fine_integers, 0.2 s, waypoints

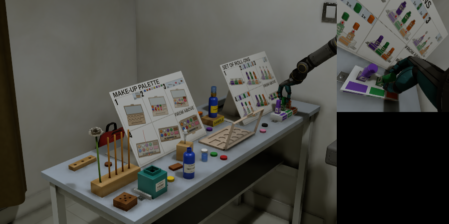R 511 -99 87, -1 0 -100, 93 -36 -1, 29, tips 13 19 105, 17 59 105, 4 60 105. Base. Camera -389 1744 739, 63 -70 -34, -74 -67 0
51130,-9904,8718,-25813,-17761,160,2858,1255,1857,10461,1750,5946,10491,387,6004,10518,0,0,0

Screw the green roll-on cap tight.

51238,-10155,8901,-21960,-22371,49,2901,1254,1793,10462,1751,5940,10493,389,6010,10515,2,-18,2
